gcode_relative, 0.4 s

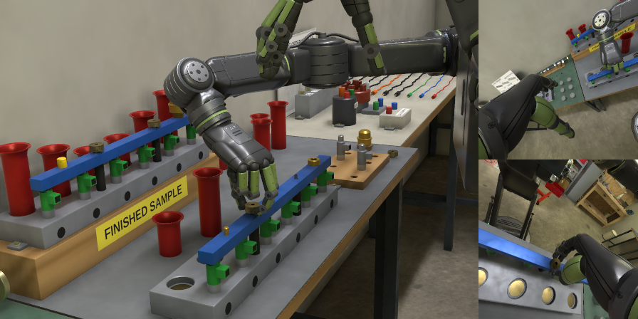R 425 148 128, -1 -1 -100, -92 39 1, 22, tips 15 27 125, 23 64 125, 6 64 126, -10 41 66, -21 39 60. L 281 384 395, 0 0 -100, -100 0 0, 96, tips 15 12 123, 21 -106 124, 4 -106 125, -13 -107 122, -28 -104 102. Base. Camera 197 1100 519, 24 -92 -30, -97 -24 -4

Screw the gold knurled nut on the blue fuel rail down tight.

T1 G91 G1 X-0.7 Y-1.7 Z0.1 A0.0 B-0.3 C-32.5 S3.0
T1 M100 (thumb) 1.9 19.4 -6.3
T1 M100 (index) -0.9 -6.7 -2.3
T1 M100 (middle) -0.9 -6.0 -3.4
T1 M100 (ring) 0.0 0.0 -3.0
T1 M100 (little) -0.3 0.0 -3.2
T2 G91 G1 X0.3 Y-1.3 Z0.3
